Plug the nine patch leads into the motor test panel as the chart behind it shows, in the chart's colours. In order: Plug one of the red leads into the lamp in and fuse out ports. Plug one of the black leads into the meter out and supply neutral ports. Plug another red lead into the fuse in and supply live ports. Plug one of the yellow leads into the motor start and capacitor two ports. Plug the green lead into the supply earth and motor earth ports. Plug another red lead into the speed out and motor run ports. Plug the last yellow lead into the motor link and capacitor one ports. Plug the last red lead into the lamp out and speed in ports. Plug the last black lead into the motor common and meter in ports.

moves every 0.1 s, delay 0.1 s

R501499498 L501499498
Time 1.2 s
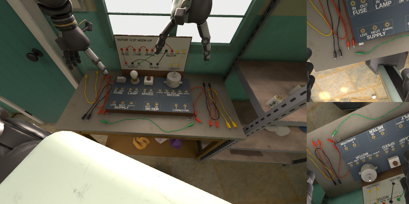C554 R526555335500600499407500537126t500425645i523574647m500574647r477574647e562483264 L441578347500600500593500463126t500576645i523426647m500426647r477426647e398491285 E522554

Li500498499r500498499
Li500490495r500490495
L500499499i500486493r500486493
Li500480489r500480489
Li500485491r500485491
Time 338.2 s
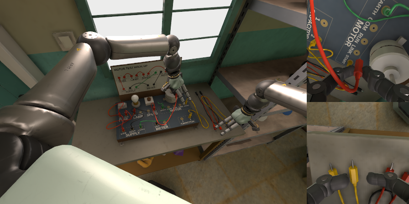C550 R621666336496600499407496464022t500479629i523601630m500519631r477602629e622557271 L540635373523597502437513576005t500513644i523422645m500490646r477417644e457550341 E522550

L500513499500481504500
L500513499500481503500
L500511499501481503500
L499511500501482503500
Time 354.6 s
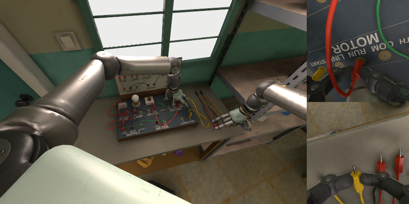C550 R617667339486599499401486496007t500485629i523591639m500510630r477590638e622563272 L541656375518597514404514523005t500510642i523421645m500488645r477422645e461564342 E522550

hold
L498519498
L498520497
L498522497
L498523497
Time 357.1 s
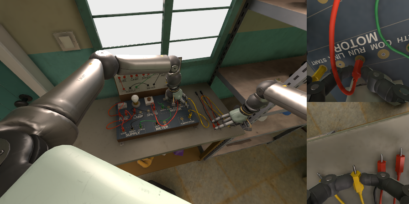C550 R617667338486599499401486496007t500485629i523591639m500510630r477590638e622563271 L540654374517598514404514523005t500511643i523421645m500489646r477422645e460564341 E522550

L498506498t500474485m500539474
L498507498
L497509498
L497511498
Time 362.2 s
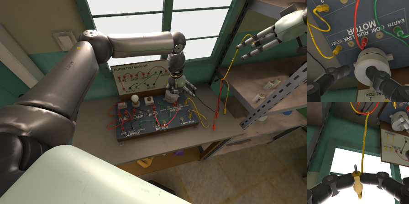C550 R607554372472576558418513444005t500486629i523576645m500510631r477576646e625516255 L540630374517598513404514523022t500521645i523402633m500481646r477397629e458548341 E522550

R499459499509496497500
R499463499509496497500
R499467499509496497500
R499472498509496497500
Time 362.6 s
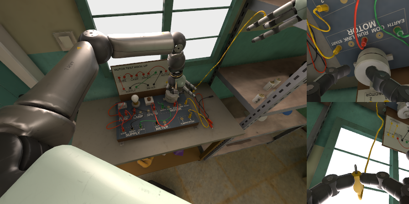C550 R607539372472570566422523442005t500486629i523577645m500510631r477576645e624512252 L540630374517598513404514523022t500521645i523402633m500481646r477397629e458548341 E522550

R499477498509496497500
R499481498509497497500e505499492
R499489498506498499500
hold
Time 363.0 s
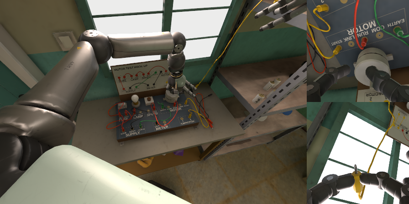C550 R607528372471562573426534442005t500486629i523577645m500510631r477576645e626511248 L540630374517598513404514523022t500521645i523402633m500481646r477397629e458548341 E522550

hold
hold
hold
R498499499
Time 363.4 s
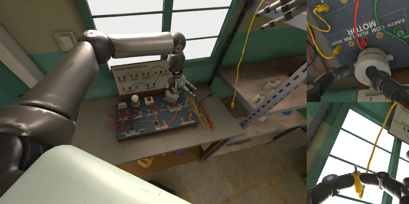C550 R607528372470561574427535442005t500486629i523577645m500510631r477576645e627512247 L540630374517598513404514523022t500521645i523402633m500481646r477397629e458548341 E522550

hold
hold
R498500499 L499499499
hold
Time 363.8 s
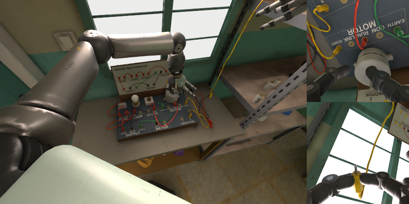C550 R607528372470561574427535442005t500486629i523577645m500510631r477576645e627512247 L540630374517598513404514523022t500521645i523402633m500481646r477397629e458548341 E522550

R498499498500500499500
hold
hold
hold
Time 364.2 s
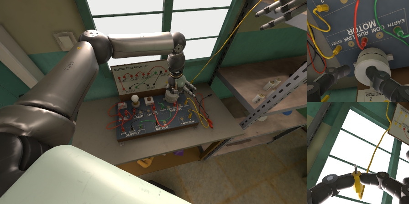C550 R607528372471561574427535442005t500486629i523577645m500510631r477576645e627511247 L540630374517598513404514523022t500521645i523402633m500481646r477397629e458548341 E522550

hold
hold
hold
hold
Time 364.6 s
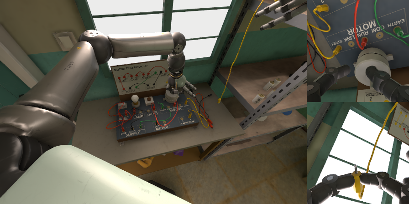C550 R607528372471561574427535442005t500486629i523577645m500510631r477576645e627511247 L540630374517598513404514523022t500521645i523402633m500481646r477397629e458548341 E522550

hold
hold
hold
hold
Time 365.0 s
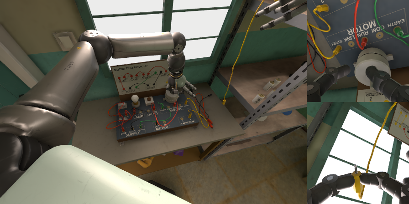C550 R607528372471561574427535442005t500486629i523577645m500510631r477576645e627511247 L540630374517598513404514523022t500521645i523402633m500481646r477397629e458548341 E522550

hold
hold
hold
hold
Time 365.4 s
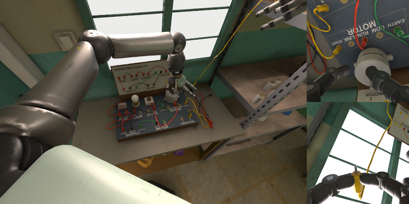C550 R607528372471561574427535442005t500486629i523577645m500510631r477576645e627511247 L540630374517598513404514523022t500521645i523402633m500481646r477397629e458548341 E522550

hold
hold
hold
hold
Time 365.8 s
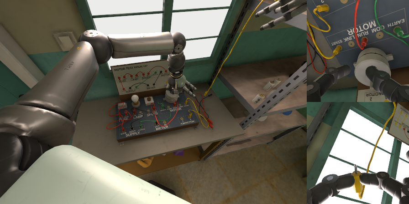C550 R607528372471561574427535442005t500486629i523577645m500510631r477576645e627511247 L540630374517598513404514523022t500521645i523402633m500481646r477397629e458548341 E522550

hold
hold
hold
hold
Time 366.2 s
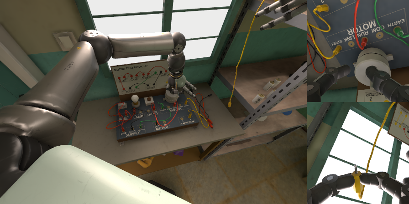C550 R607528372471561574427535442005t500486629i523577645m500510631r477576645e627511247 L540630374517598513404514523022t500521645i523402633m500481646r477397629e458548341 E522550

hold
hold
hold
hold
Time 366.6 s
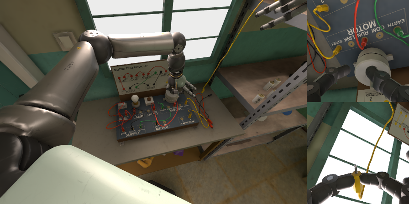C550 R607528372471561574427535442005t500486629i523577645m500510631r477576645e627511247 L540630374517598513404514523022t500521645i523402633m500481646r477397629e458548341 E522550

hold
hold
hold
hold
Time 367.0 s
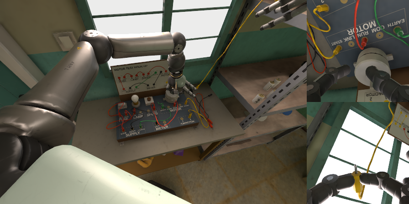C550 R607528372471561574427535442005t500486629i523577645m500510631r477576645e627511247 L540630374517598513404514523022t500521645i523402633m500481646r477397629e458548341 E522550

hold
hold
hold
hold
